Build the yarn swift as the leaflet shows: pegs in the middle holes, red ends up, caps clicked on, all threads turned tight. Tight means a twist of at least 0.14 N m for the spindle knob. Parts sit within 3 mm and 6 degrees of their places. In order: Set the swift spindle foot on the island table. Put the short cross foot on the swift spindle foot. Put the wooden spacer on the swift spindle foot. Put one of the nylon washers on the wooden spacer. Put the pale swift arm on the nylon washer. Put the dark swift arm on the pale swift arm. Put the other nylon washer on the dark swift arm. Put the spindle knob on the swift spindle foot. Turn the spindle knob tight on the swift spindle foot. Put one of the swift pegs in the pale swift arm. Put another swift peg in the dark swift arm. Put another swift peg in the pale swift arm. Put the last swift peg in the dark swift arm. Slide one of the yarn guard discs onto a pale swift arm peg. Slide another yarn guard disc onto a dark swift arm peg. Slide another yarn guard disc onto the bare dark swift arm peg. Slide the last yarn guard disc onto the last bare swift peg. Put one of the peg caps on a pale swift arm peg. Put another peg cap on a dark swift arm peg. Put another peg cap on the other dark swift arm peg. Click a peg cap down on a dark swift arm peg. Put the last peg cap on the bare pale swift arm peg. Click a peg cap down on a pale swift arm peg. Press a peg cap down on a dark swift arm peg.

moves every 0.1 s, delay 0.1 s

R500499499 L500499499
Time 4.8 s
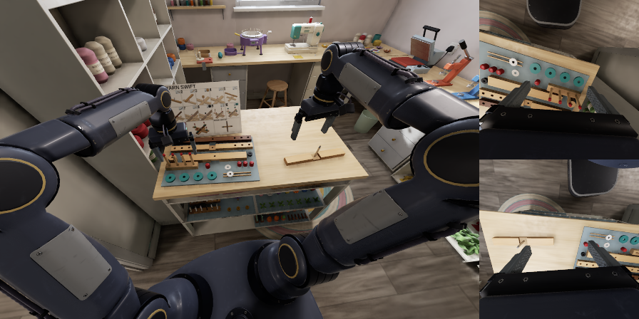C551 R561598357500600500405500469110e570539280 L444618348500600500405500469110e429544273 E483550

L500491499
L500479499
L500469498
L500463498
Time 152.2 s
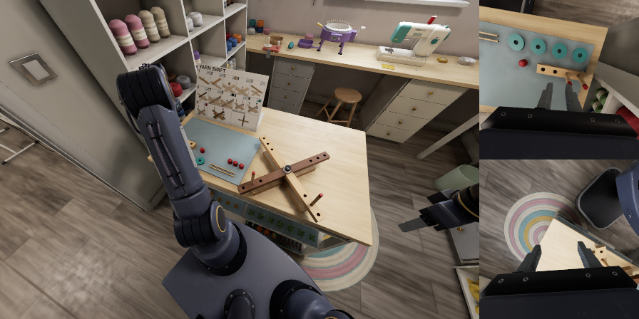C554 R619617281500600500403500476070e586539213 L421635399500600499405500532024e451554330 E537554

L493501505
hold
hold
hold
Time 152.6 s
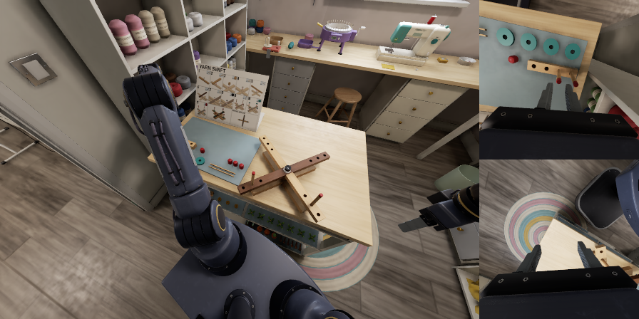C554 R619617281500600500403500476070e586539213 L417636402500600500405500531024e450557333 E537554

hold
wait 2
L501498498
hold
hold
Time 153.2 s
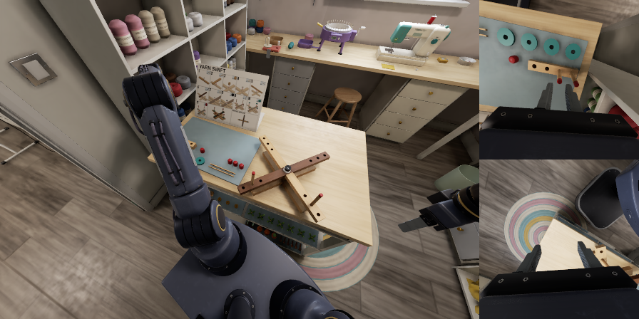C554 R619617281500600500403500476070e586539213 L417636402500600500405500531024e450557333 E537554

hold
L500508499
L499518499
L499521499
L500520499
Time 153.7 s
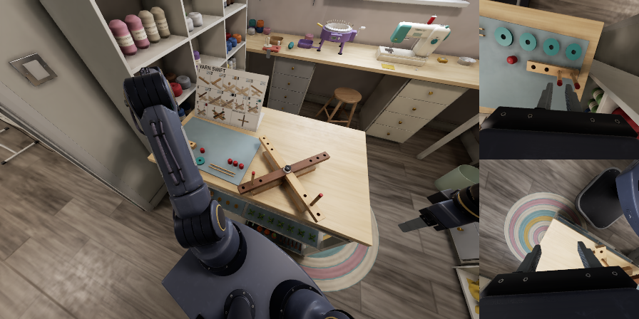C554 R619617281500600500403500476070e586539213 L417640402500600500405500531024e450558334 E537554

L500517499500500500500
L500514499500500500476
L500508499
L500502498
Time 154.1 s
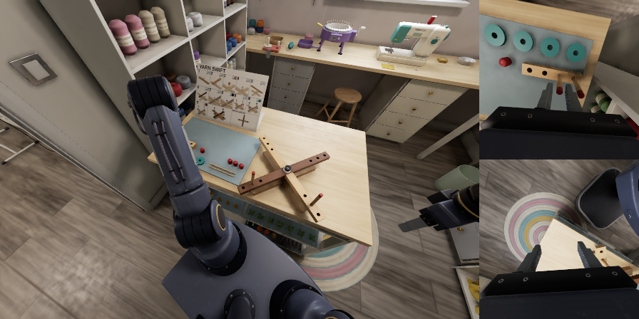C554 R619617281500600500403500476070e586539213 L417648402500600500405500531024e449560336 E537554

L500500498
hold
hold
hold
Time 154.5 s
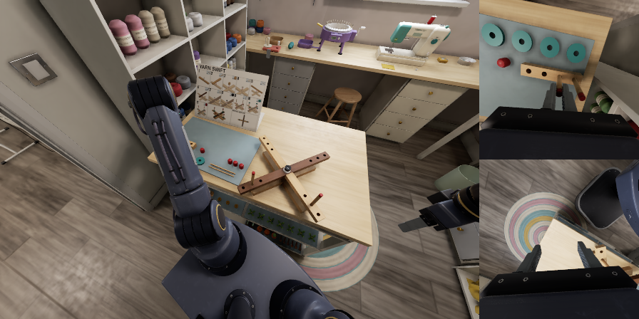C554 R619617281500600500403500476070e586539213 L417649402500600500405500531011e449561336 E537554

L500499499
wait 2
L500486499
L501473499
L509464497
L520465496
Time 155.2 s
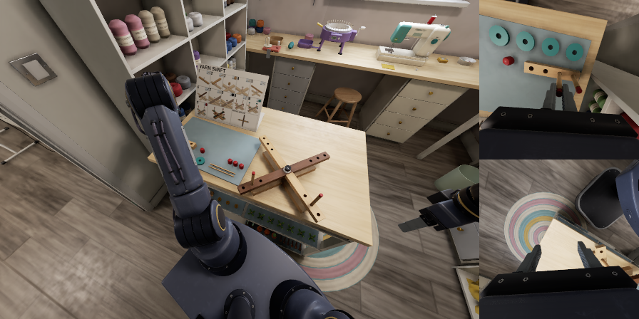C554 R619617281500600500403500476070e586539213 L418642402500600500405500531011e450559335 E537554

L534470494
L545481491
L549486491
L550486491
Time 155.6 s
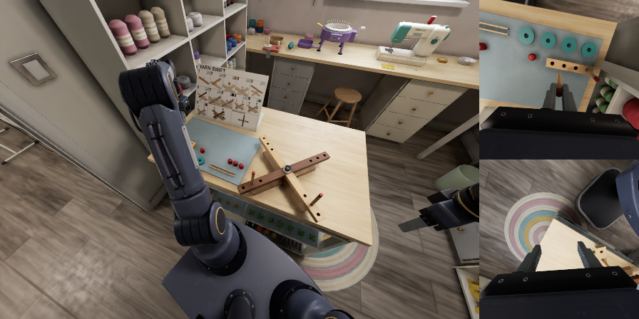C554 R619617281500600500403500476070e586539213 L434631399500600500405500531011e454551328 E537554

L550488491
L551490491
L550493491
L552494491
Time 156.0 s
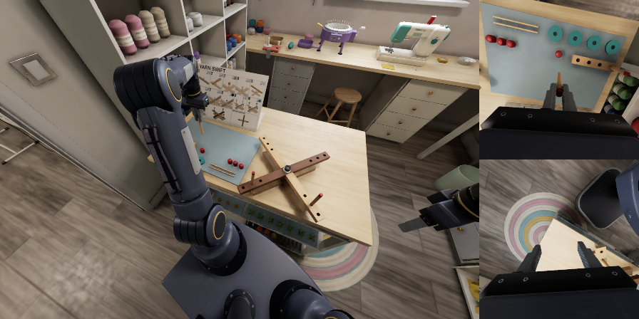C554 R619617281500600500403500476070e586539213 L456626396500600500405500531011e459546321 E537554

L550494491
L550494491
L552494491
L552494491
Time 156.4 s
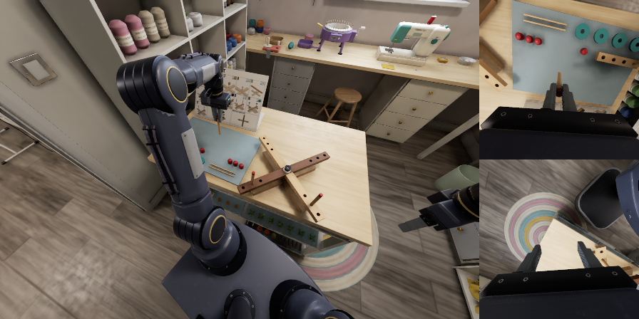C554 R619617281500600500403500476070e586539213 L479624393500600500405500531011e463544319 E537554

L551494491
L551494491
L550496491
L551498491
